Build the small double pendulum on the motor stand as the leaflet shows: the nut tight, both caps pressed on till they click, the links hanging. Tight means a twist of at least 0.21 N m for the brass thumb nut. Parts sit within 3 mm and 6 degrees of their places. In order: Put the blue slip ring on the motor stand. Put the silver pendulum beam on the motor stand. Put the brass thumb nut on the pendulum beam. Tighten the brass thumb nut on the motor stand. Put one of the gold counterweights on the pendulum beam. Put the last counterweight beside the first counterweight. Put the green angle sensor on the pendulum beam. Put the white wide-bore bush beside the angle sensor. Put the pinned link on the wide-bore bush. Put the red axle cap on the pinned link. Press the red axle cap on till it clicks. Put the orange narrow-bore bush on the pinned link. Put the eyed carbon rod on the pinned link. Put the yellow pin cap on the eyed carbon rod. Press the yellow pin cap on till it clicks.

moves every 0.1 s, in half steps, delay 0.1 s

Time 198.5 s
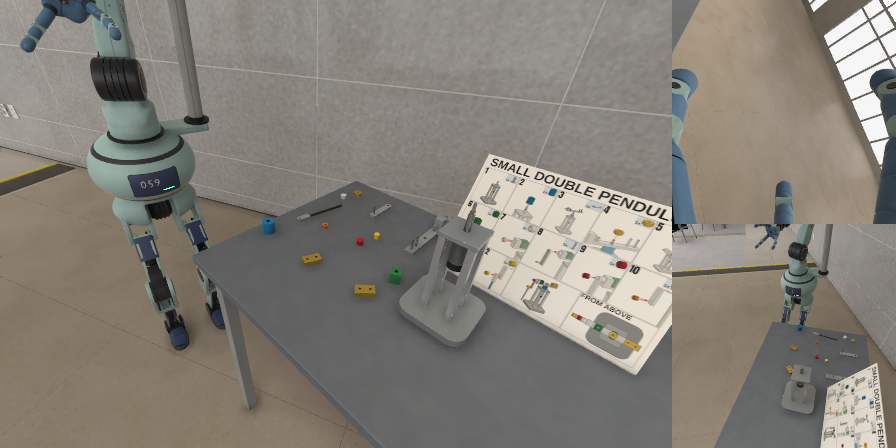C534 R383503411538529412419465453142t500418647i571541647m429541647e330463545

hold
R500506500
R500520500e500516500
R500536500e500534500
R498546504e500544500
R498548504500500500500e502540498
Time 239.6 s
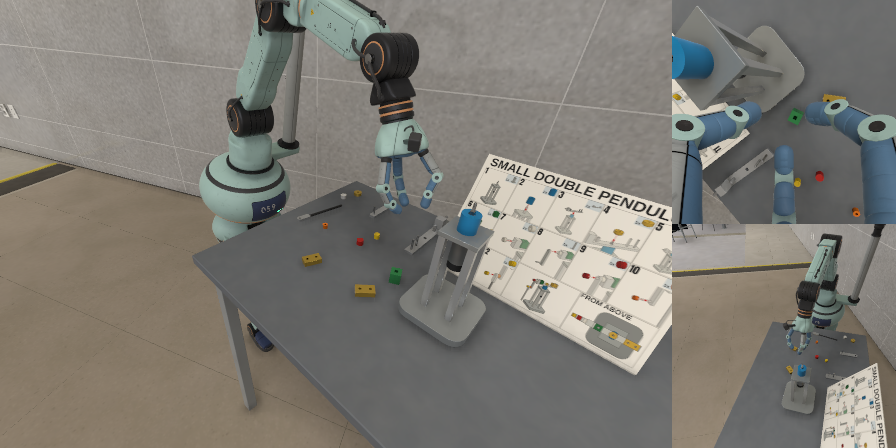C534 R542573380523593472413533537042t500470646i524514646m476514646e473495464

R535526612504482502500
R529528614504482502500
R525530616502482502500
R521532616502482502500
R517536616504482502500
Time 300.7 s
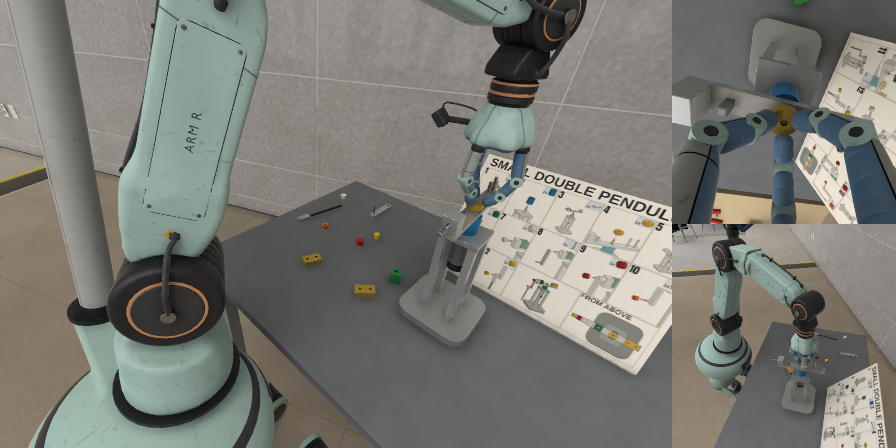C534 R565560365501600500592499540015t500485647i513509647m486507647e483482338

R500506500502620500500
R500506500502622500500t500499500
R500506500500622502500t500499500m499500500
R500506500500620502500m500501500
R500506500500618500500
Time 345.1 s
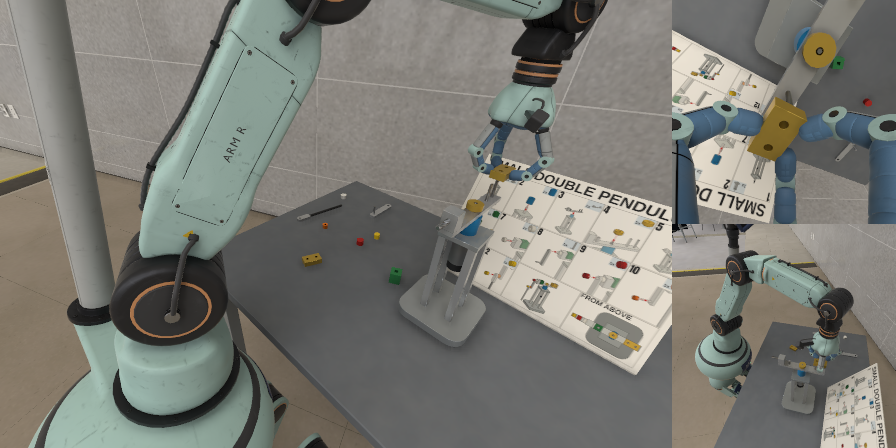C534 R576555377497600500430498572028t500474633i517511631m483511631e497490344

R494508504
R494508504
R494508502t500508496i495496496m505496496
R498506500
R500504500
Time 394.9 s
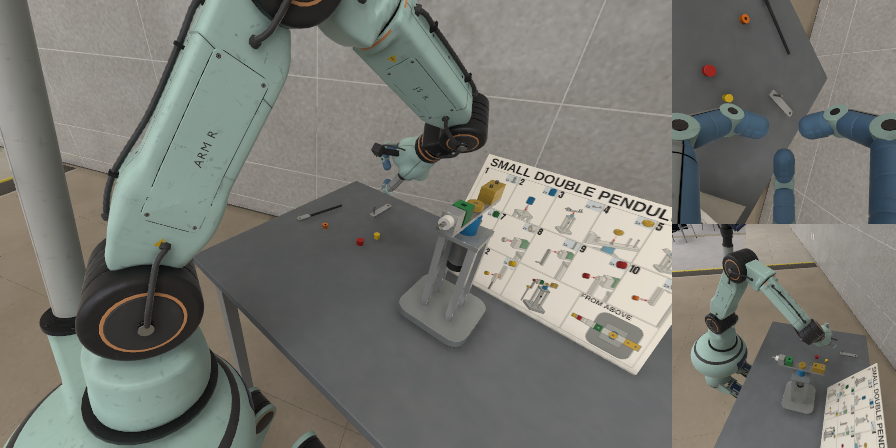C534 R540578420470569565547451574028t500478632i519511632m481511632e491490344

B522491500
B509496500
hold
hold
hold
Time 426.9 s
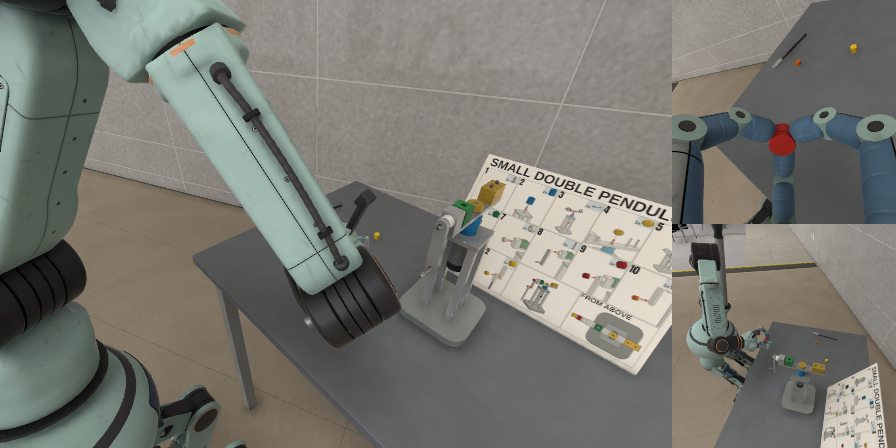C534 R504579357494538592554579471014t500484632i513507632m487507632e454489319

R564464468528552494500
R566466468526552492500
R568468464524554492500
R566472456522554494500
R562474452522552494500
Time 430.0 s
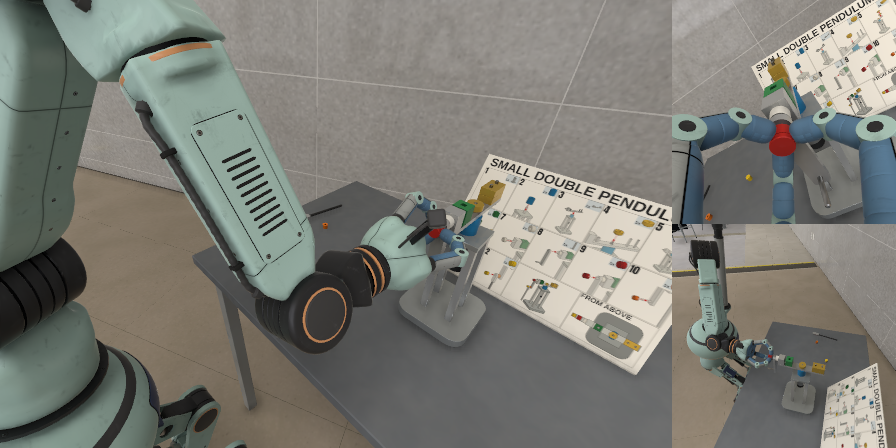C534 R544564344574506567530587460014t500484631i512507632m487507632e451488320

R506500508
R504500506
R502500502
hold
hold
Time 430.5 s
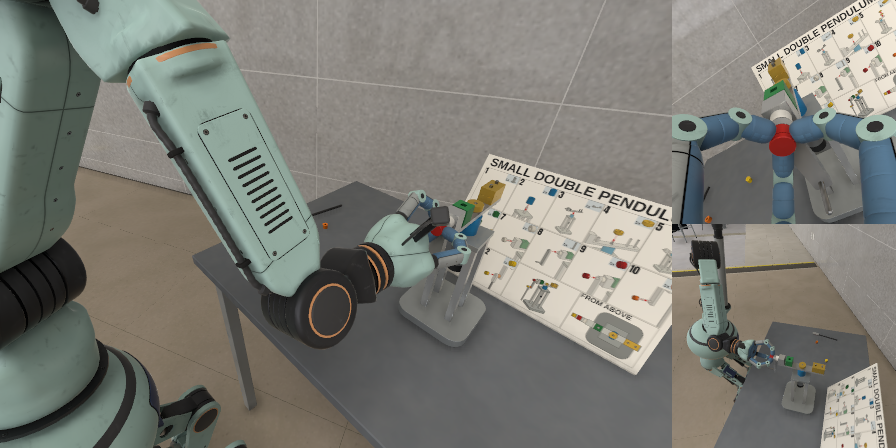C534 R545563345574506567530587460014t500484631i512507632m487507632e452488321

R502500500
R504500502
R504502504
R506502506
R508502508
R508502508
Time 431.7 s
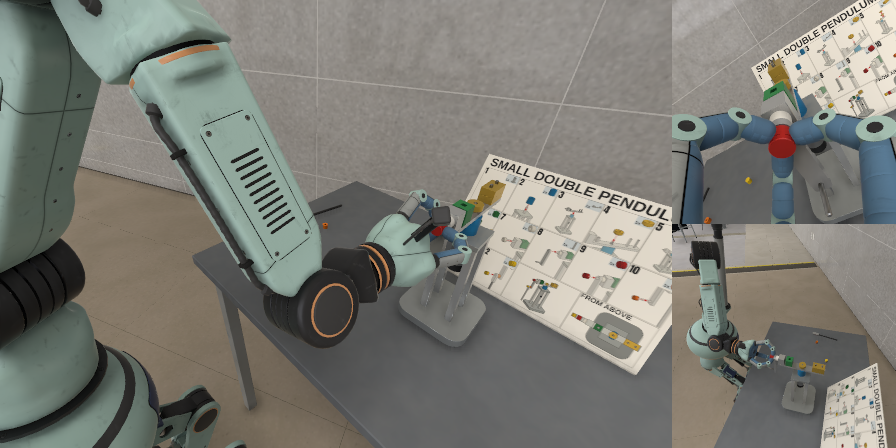C534 R545564346574506567530587460013t500484630i511507631m487506630e452488321

R510506510
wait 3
R510506510
R512508512
Ri485491488
R510508510t500511495i485492489m515493490
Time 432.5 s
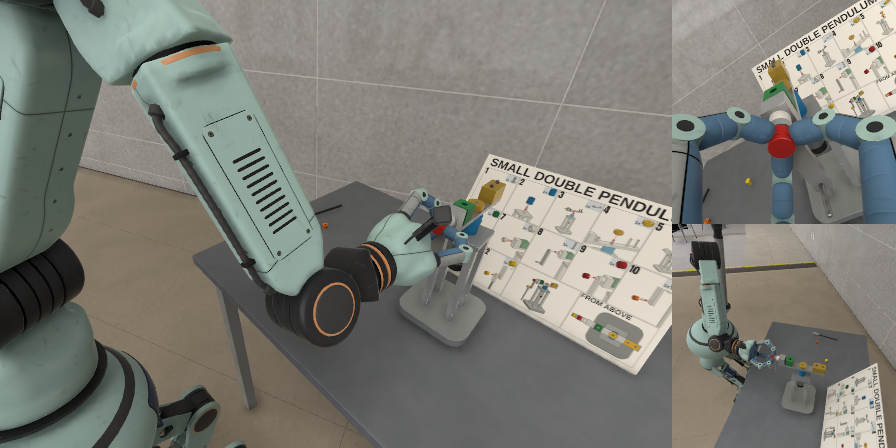C534 R546563346574505567530587460013t500483630i511506630m487505630e453489321

hold
hold
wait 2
R512508512
R514510514
R512510512
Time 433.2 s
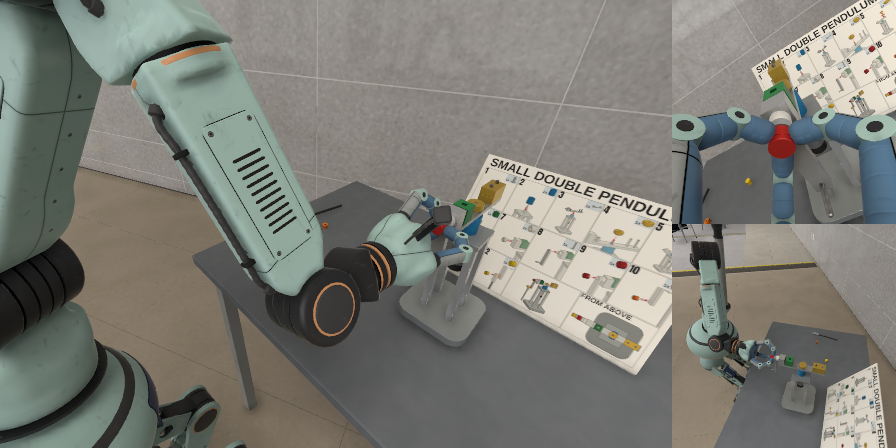C534 R546563346574505567530587460013t500484630i512506630m488506630e453489321

hold
hold
R510508510
R506506506
R504504504
R502502502
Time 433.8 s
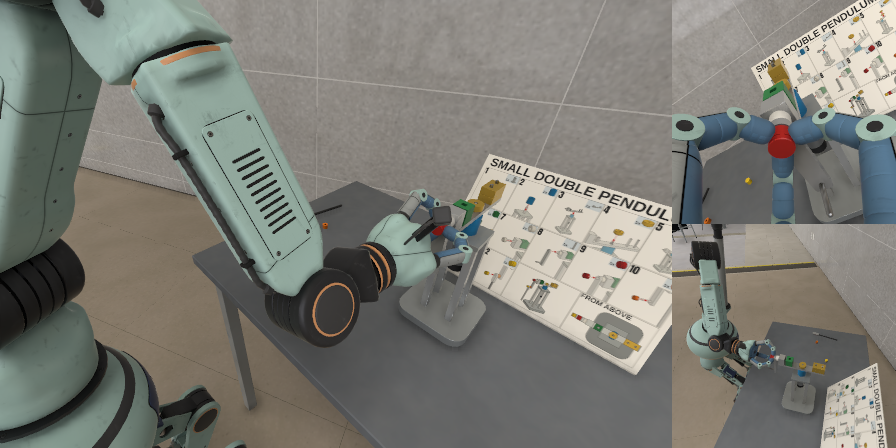C534 R545564346574506567530587460013t500484630i512506630m488506630e453489321

R500500502
R500500500
R500500500
Ri485491488m516492488
hold
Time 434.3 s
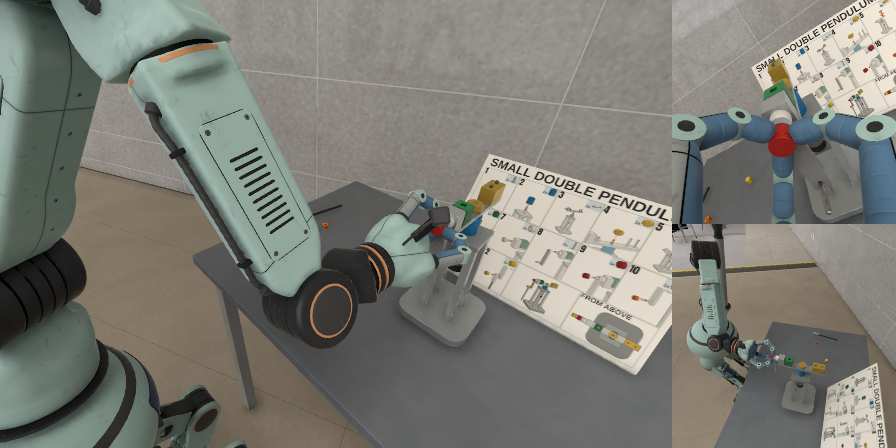C534 R545564345574506567530587460013t500484631i512506631m487506631e452488321

hold
Rt500506497i492496495m508495495
Rt500500499i499500500m500499500
Rt500498500i501501500m498501500
Rt500497500i502502500m498501500
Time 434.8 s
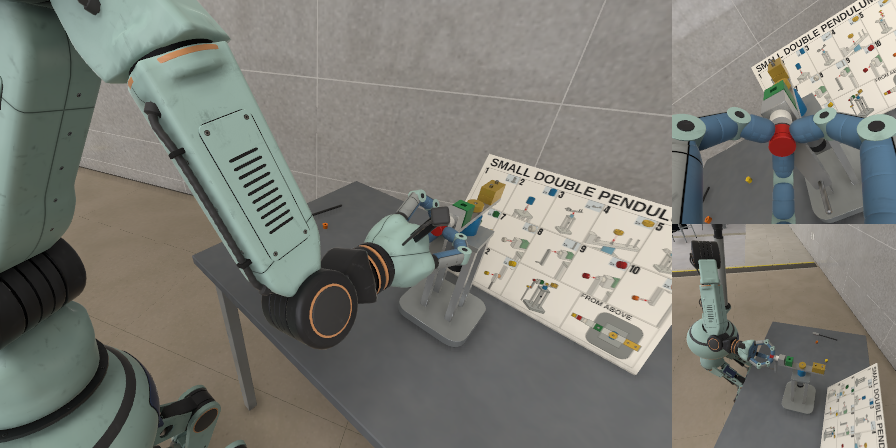C534 R545564345574506567530587460015t500483631i513507632m487507632e452488321

hold
Rt500498500
Rt500499500
Rt500501500
R498500498
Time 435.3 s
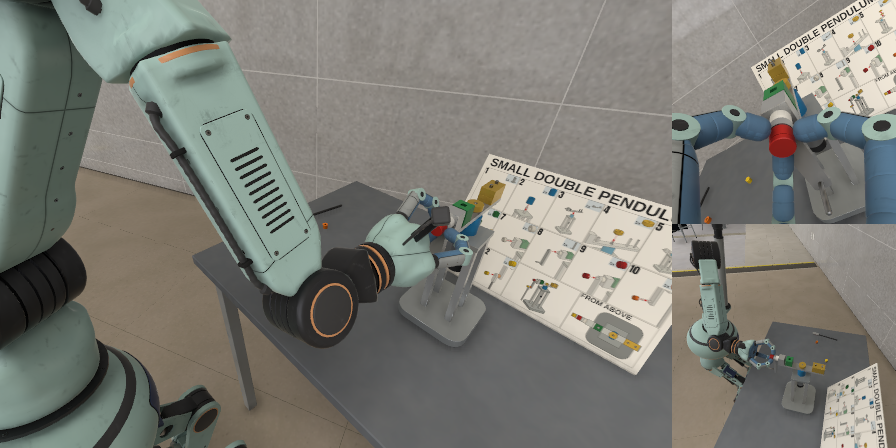C534 R545564346574506567530587460020t500480631i515508631m485508631e452488321

R494500494
R494500494i501500500m499501500
R496500496
Rm499501500
hold
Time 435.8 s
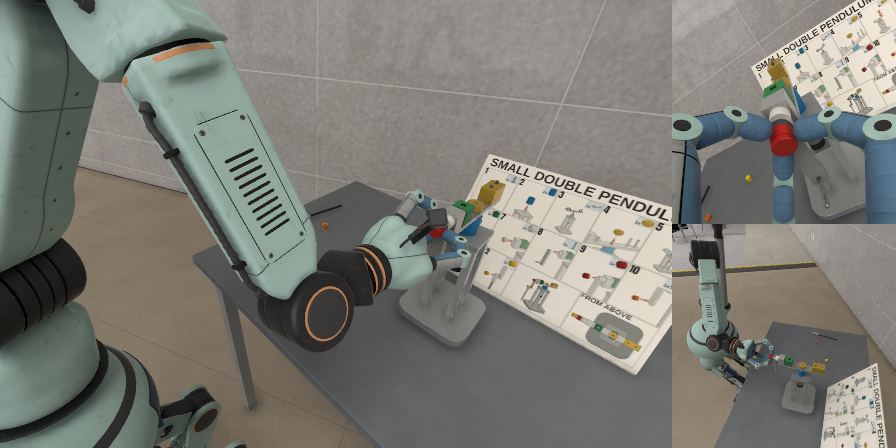C534 R544564344574506567530587460020t500481631i515508631m484508631e452488321

hold
hold
Rt500504502i497499501m503499501
hold
Rt500499501i497498501
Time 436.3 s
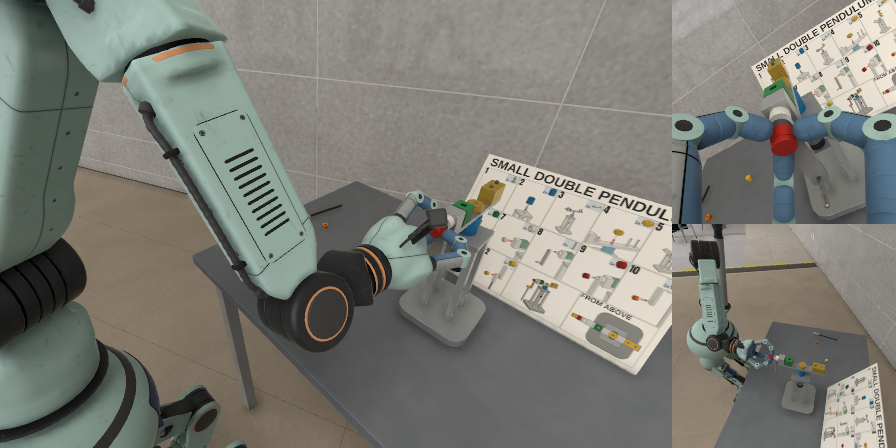C534 R544564344574506567530587460018t500483632i515508632m485509632e452488321

Rt500500499i499500500m501500500
Rt500505496i493496495m506496495
Rt500512493i487493489m512493490
Rt500514492i484491486m516491487
R500500500i485491488m515492489
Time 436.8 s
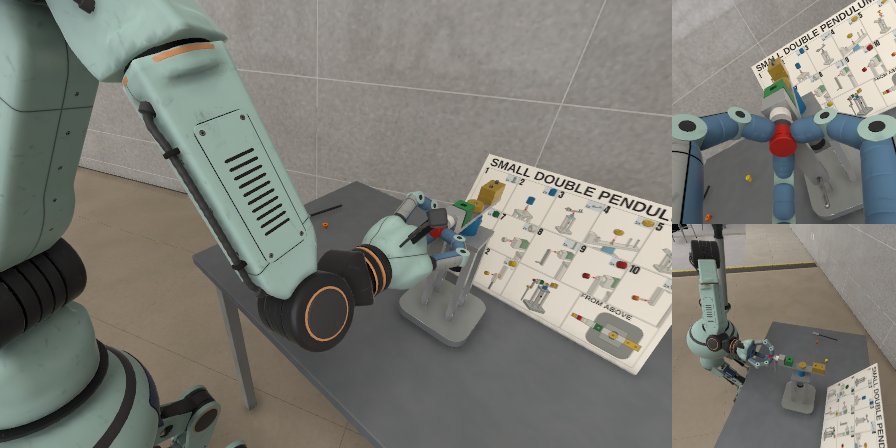C534 R544564344574506567530587460014t500484632i512507631m487507631e452488321

hold
Ri486492490m514491490
hold
Rt500512492
hold
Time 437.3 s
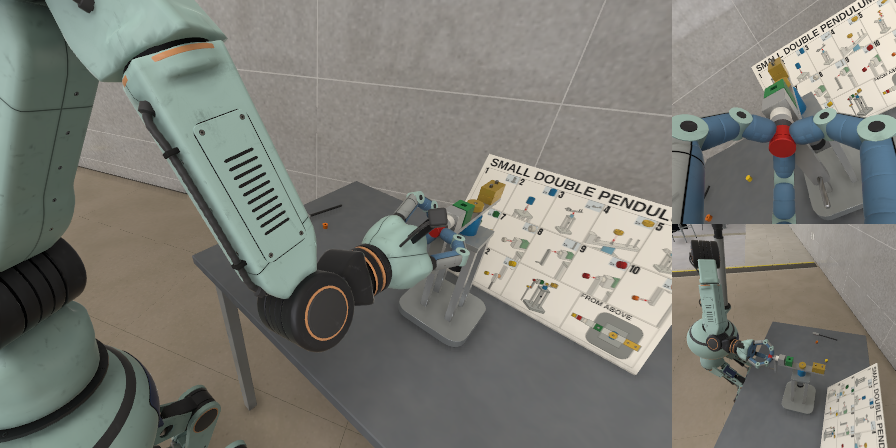C534 R544564344574506567530587460013t500484632i512507630m487507631e452488321

R500500498500498500500
R498500496500494500500
R496500494500492500500
R494502494500492500500
R496500496500492500500
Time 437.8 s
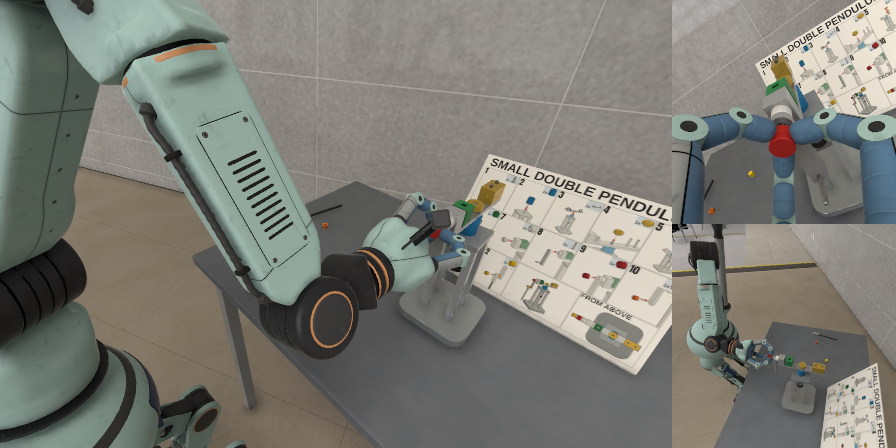C534 R543564344571506570531586461013t500484632i512507630m487507631e452488320

hold
R502500502500496500500
R504500502
R504500502
R504500504
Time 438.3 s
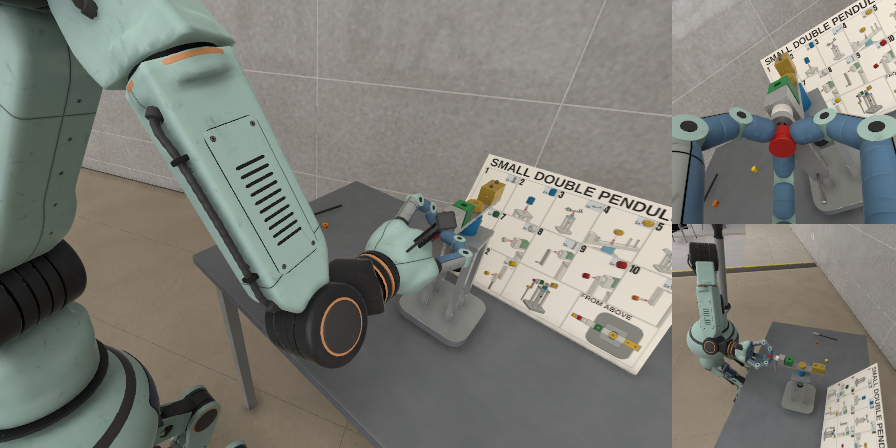C534 R543564344568506573533586462013t500484632i512507630m487507631e454489318

R504500506
R506500506
R506500506
R506500504
R504500504
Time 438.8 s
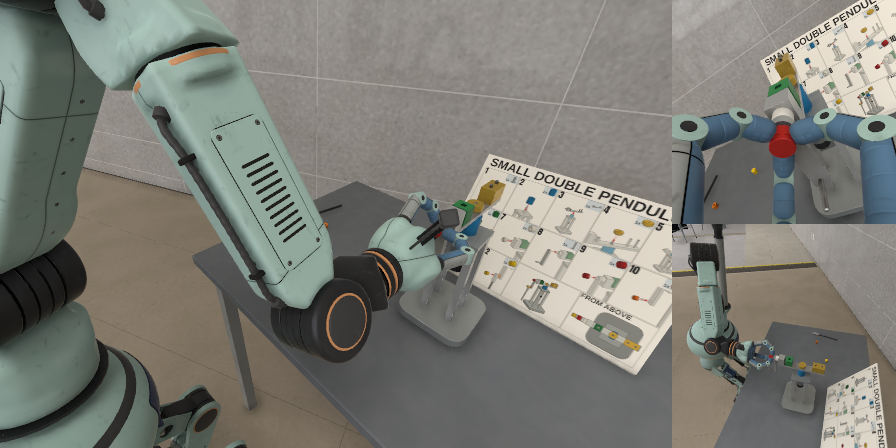C534 R544564345568506573533587462013t500484632i512507630m487507631e454489319

hold
Rt500512491i487491491
hold
hold
Rt500506496i493495495m507495495
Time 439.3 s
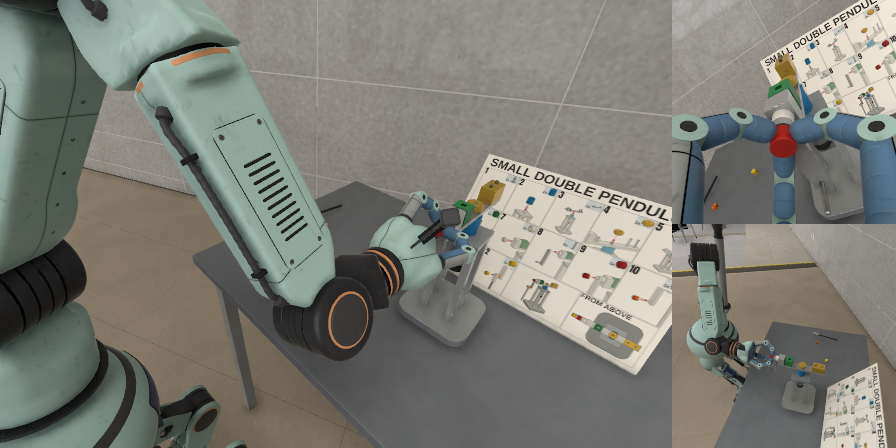C534 R545564346568506573533587462013t500485631i513507631m488507631e454489319

Rt500500501i499500500m500499500
Rt500498500i501501500m498501500
Rt500496500i503502500m497502500
Rt500492501i507504500m493504500
Rt500491501i508505500m492504501
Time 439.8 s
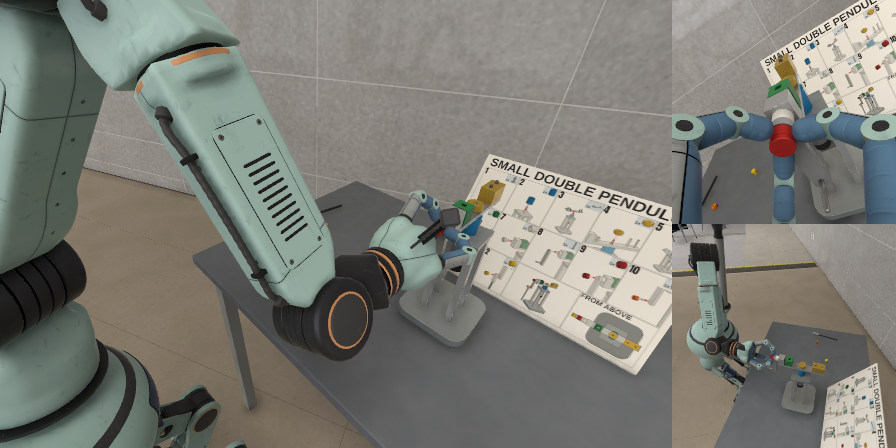C534 R545564345568506573533586462019t500481632i515508631m485509631e454489319

Rt500495500i506504501m494503501
Rt500499500i503502501m498501501
hold
hold
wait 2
R496500496506504494500
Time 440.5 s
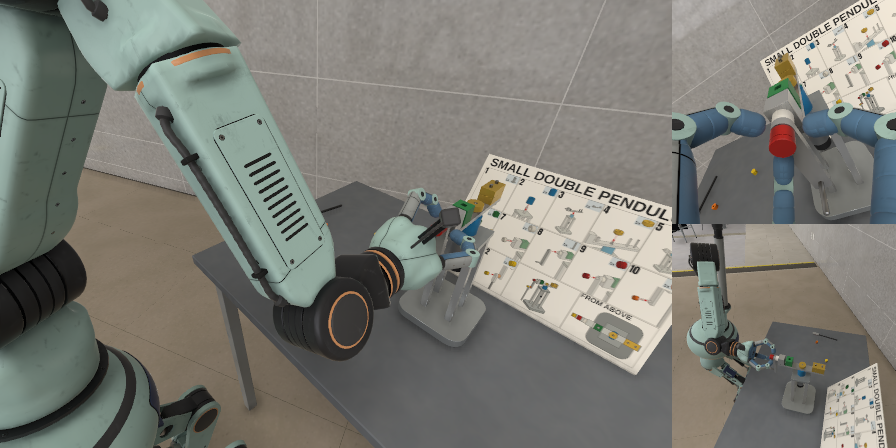C534 R545564346568506573533587462033t500475633i521512632m479512632e454489319

R492500494510508490500
R494500496
R498500500502502498500
R500500500
hold
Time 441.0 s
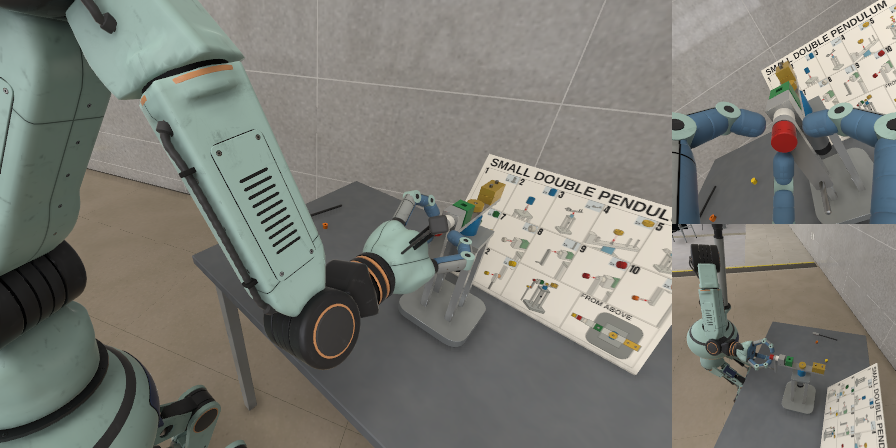C534 R544563345571500571535587465033t500475633i521512632m479512632e456490319

Rt500506500i496498500m504498500
hold
Ri496498500m504498500
Rt500504500i496497500m504498500
Rt500503500i496497500m504498500
Rt500503500i496497500m504498500
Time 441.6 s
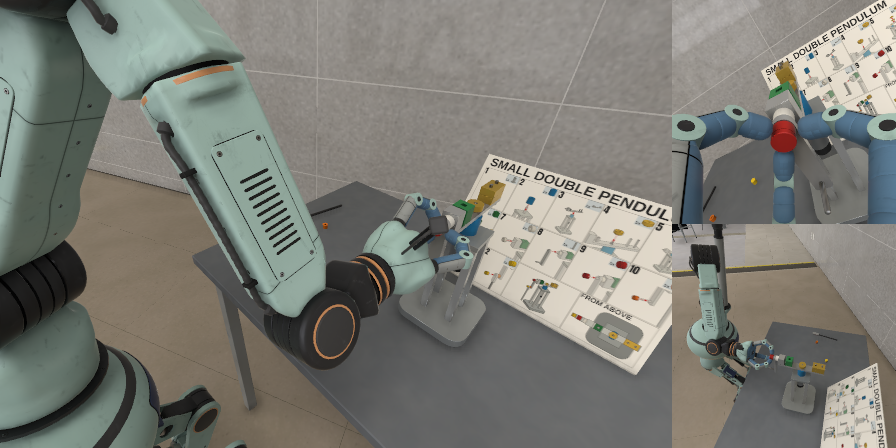C534 R544563345571500571535587465023t500482633i517510632m483510632e456490319

Rt500499500i496498500m504498500
Rt500500499i499500500m501500500
Rt500505496i493496495m506496495
Rt500511493i487493490m512493490
Rt500513492i483490486m517490486
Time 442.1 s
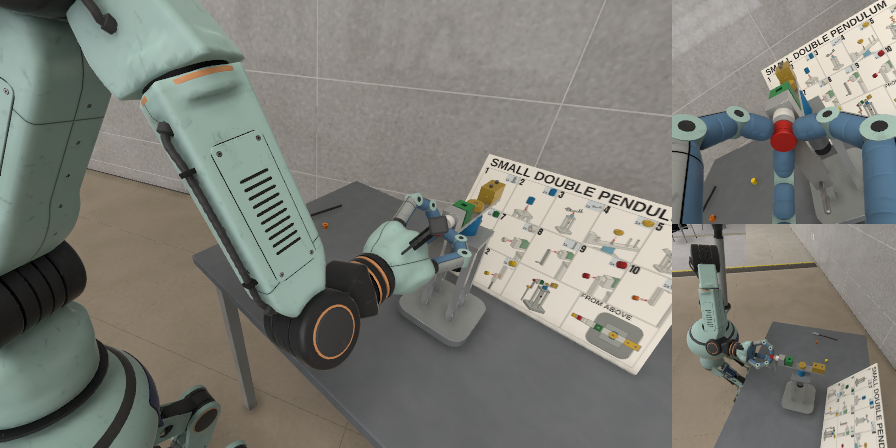C534 R544563345571500571535587465017t500483632i514508633m486508633e456490319

Ri485491488m516491488
hold
hold
hold
R502502502
R504502504
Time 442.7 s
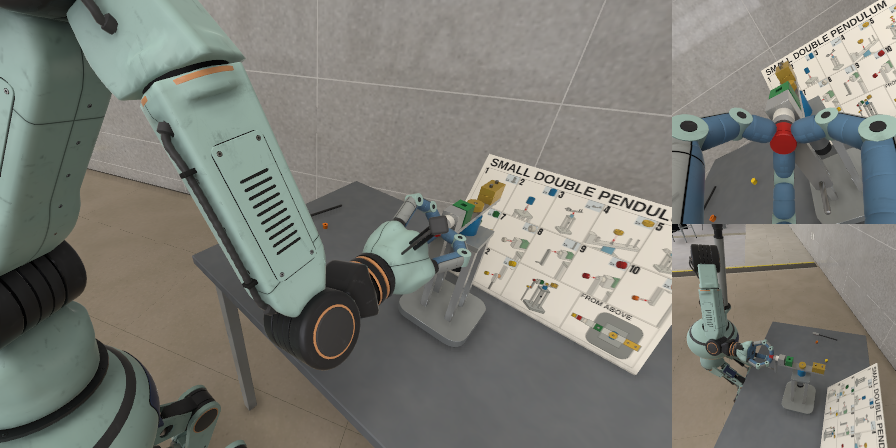C534 R544563345571500571535587465014t500485632i513508631m487507631e456490319

R506502506
R506502506
R506502506
R508502508
R510504510
R510504510
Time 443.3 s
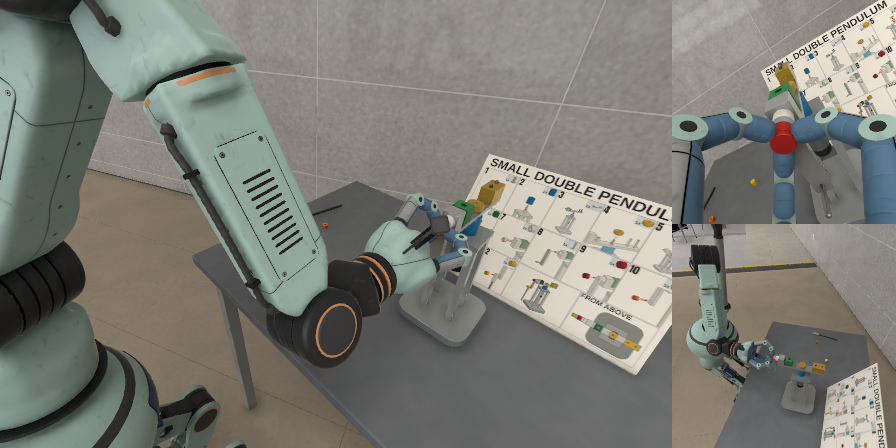C534 R544563345571500571535587465014t500484632i513507631m487507631e456491319

hold
Rm514492489
R508504510
hold
R506504508
R504502504
R500502502
R498500500
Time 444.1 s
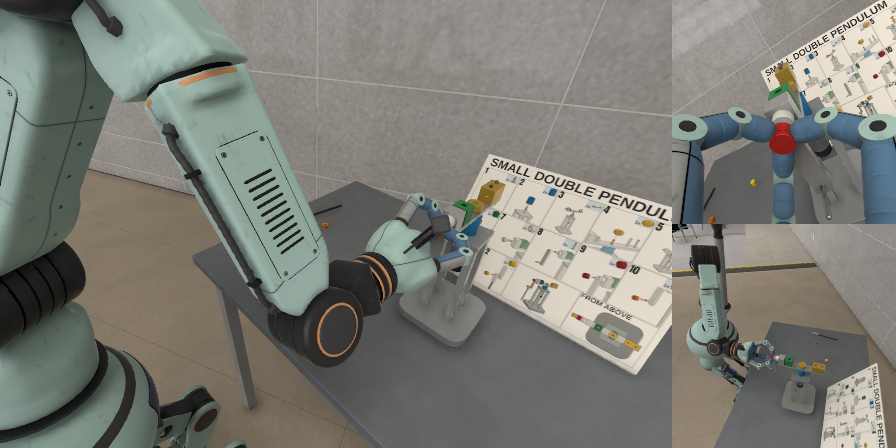C534 R545563345571500571535587465014t500484632i513507631m487507631e456491319

R496500498
hold
hold
R500500500
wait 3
Rt500508495i491494494m509494494
Rt500501499i498499499m502499499
Rt500498500i501501500m499501500
Rt500496500i503502500m497502500
R500500500t500494500i505503500m495503500
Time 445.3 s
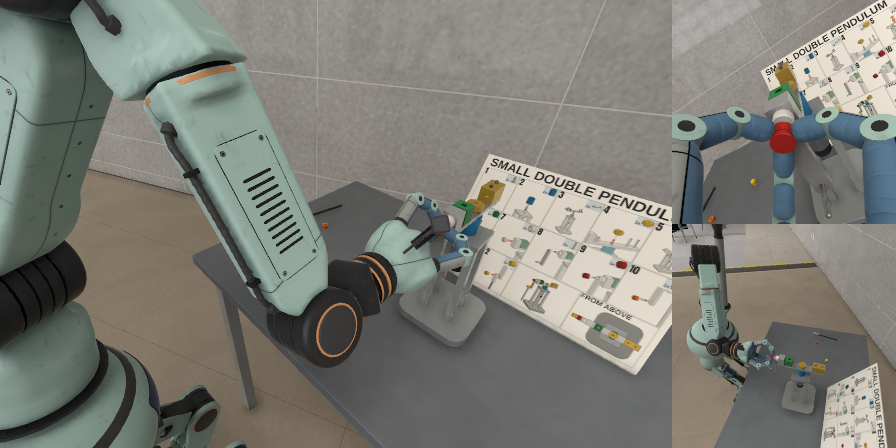C534 R544563345571500571535587465017t500482632i514508632m486508632e456490319

Rt500494500i506504500m494504500
Rt500497501i504503501m495503501
hold
R494500494
R476500478
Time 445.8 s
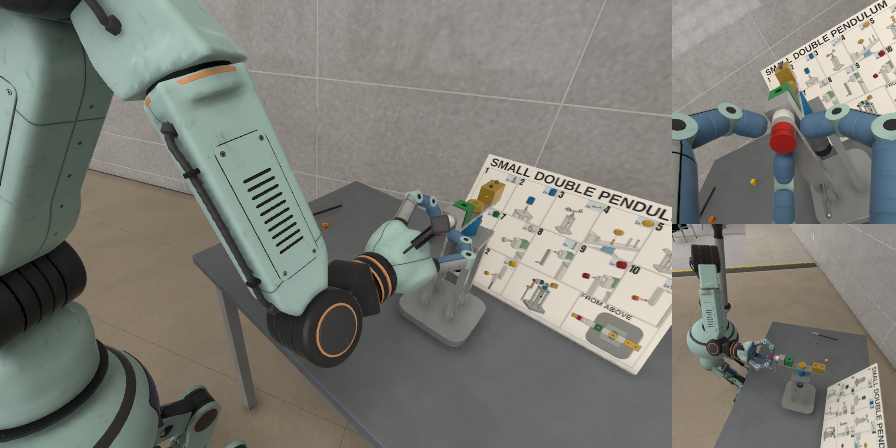C534 R544563345571500571535587465030t500477633i520512632m480511632e456490319

R462500470498492500500
R458502478490474500500
R460506486480458500500
R458514486474450502500
R452522480472448504500
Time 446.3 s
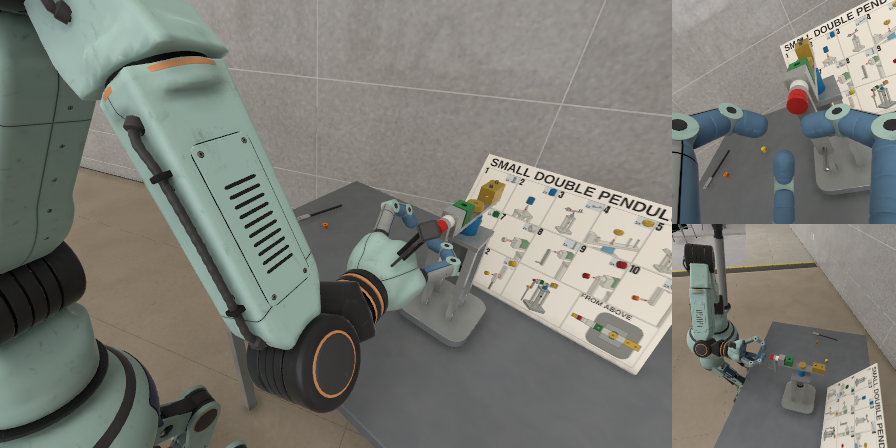C534 R534565340554508584543583465030t500477633i520512632m480512632e455490314

R450528470468448508500
R448536466466450514500
R446544476462454520500
R446546490460458522500
R448550504456460522500
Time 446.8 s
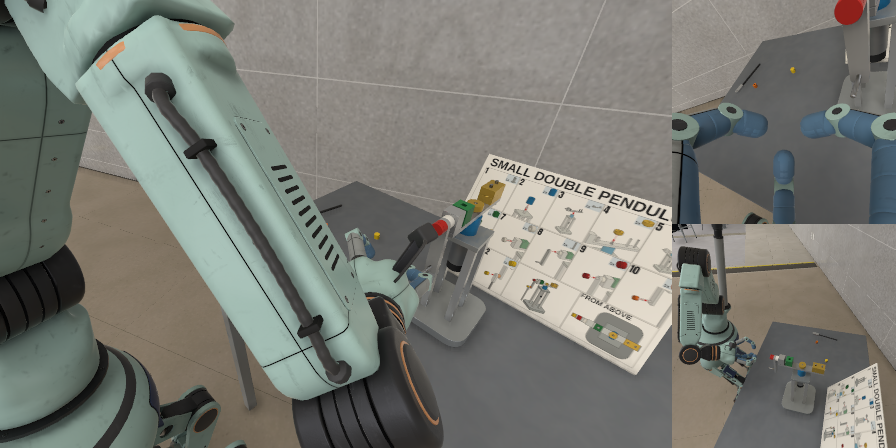C534 R518575333511539592550577461030t500477633i520512632m480512632e457491309

R452552514454462522500
R456552524450464520500
R460550532448466514500
R466546542446466506500
R472538554448466498500
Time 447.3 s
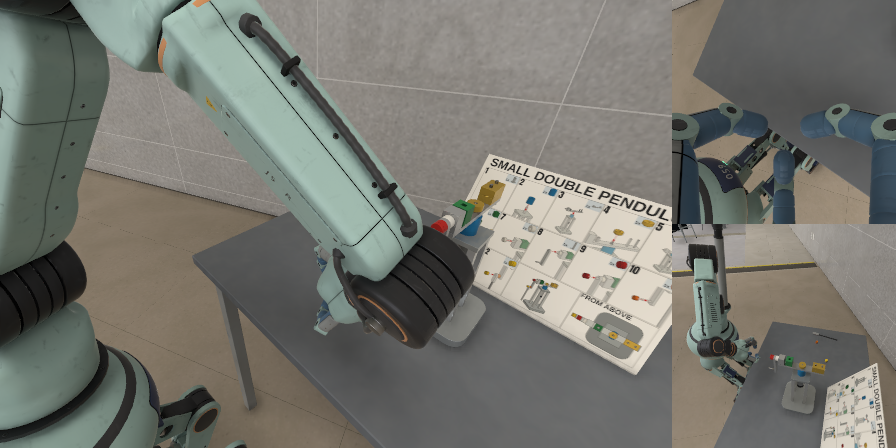C534 R505590338475573563554565446030t500477633i520512632m480512632e455490317

R476532570448468490500
R480528582452468480500
R483518594462468472500
R485510604472468466500
R491504612482466462500
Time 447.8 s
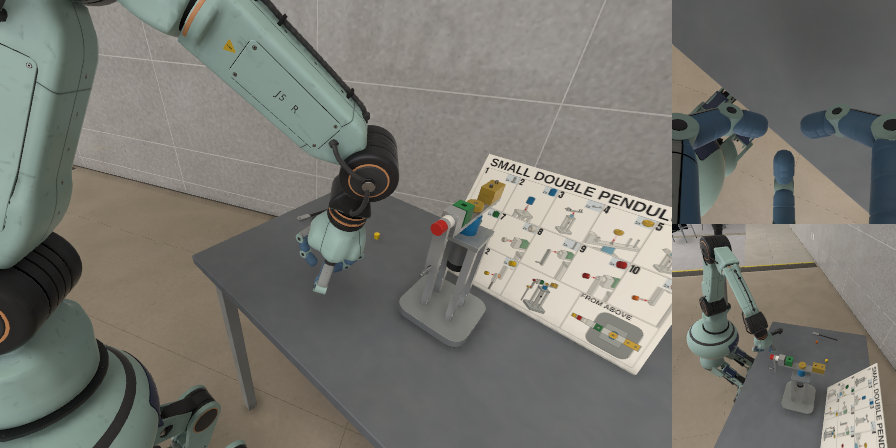C534 R499598358478596519579529445030t500477633i520512632m480512632e445486332

R495502618492462462500
R495502622498460464500
R495500622504458466500
R495502624508454468500
R493508622508450472500
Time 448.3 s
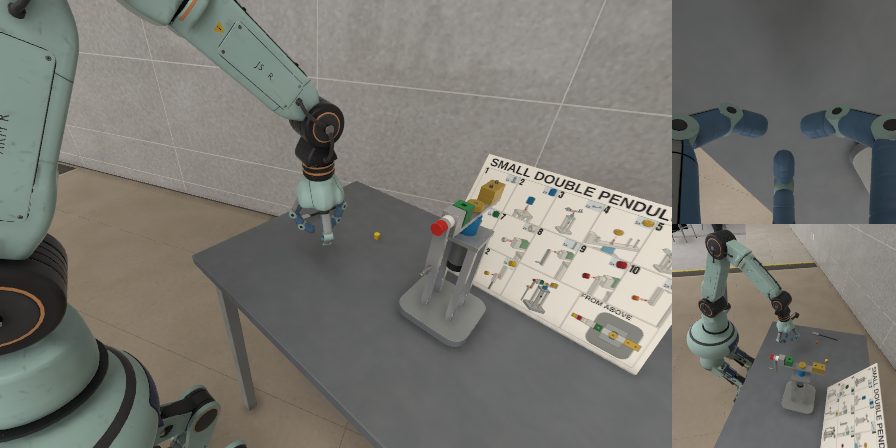C534 R498599391507599511598495479030t500477633i520512632m480512632e437485341

R493516622508448474500
R493524624506444476500
R493534618504442478500
R495544608502442480500
R499548588500450484500
